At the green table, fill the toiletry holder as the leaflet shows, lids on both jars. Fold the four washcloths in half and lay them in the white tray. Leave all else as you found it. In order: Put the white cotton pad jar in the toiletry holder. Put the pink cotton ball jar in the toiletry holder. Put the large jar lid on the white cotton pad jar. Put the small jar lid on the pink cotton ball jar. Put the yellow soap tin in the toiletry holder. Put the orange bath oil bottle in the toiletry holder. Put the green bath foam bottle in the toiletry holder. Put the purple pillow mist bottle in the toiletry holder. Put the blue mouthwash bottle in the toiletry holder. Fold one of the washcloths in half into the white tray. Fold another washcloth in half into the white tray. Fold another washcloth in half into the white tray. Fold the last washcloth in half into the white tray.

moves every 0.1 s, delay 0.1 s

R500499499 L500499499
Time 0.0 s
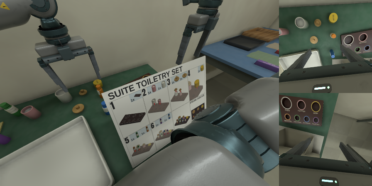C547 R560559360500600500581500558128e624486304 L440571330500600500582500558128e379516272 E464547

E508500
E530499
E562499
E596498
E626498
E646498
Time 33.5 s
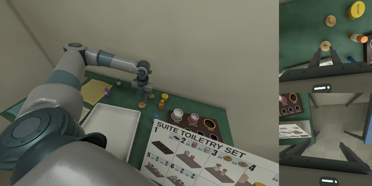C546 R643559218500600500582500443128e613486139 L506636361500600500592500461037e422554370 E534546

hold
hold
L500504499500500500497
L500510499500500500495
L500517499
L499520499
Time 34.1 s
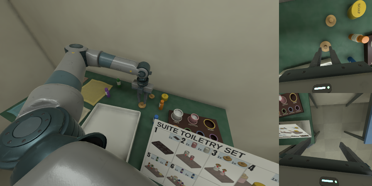C546 R643559218500600500582500443128e613486139 L506639361500600500592500461032e423556370 E534546

L499520500
L499517499
hold
hold
L500501500
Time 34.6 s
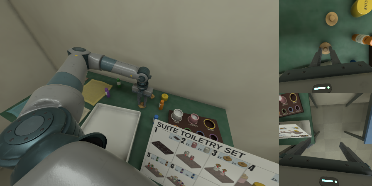C546 R643559218500600500582500443128e613486139 L506645361500600500592500461032e423559370 E534546

L499500500500500500468
hold
hold
hold
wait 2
L500492499
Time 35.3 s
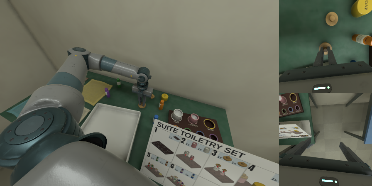C546 R643559218500600500582500443128e613486139 L506645361500600500592500461017e423559370 E534546

L500482499
L501467499
L501455499
Re501499502 L504444497e501472501
L509439495e507468502
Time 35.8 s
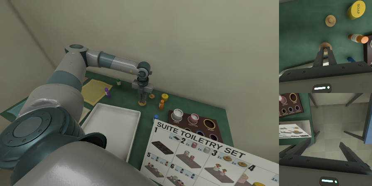C546 R643559218500600500582500443128e613486139 L506633361500600500592500461017e423553370 E534546

Re501500502 L522444488500500500500e523471506
L536455482e541476509
L549470476
L557485473
L561493470
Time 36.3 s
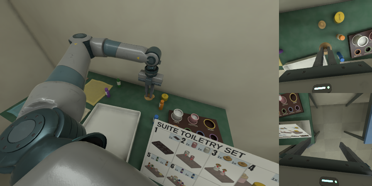C546 R644559218500600500582500443128e613486139 L521616354499600500592501461017e438544373 E534546

L562496470
L561497469e572497500
L561497470e571496496
L561497470e568496493
L559498471e565498490
